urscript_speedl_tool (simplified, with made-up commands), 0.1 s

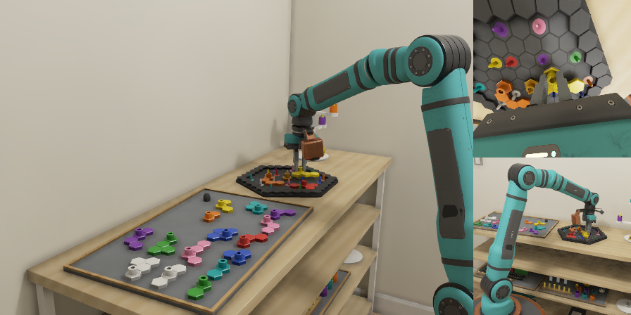R 227 465 1579, 0 100 0, 99 0 16, 18. Camera 511, 0 26 97, 100 0 0

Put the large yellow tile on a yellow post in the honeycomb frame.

speedl(in_tool([0.001, -0.001, 0.034, 0.00, 0.00, 0.00]), a=5)
rq_move(254)
